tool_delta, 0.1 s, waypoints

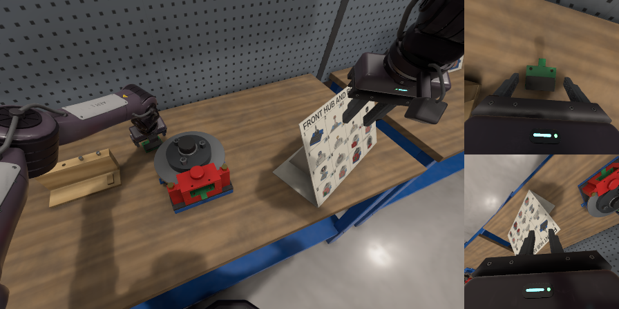R 233 266 308, 0 96 29, -98 -5 17, 28. L -315 610 583, -26 88 40, 83 0 56, 94. Base. Head 0 50. Camera 653, 0 77 63, 100 0 0

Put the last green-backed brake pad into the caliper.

R500500500500500498500 L489499522 B500500500 E503500
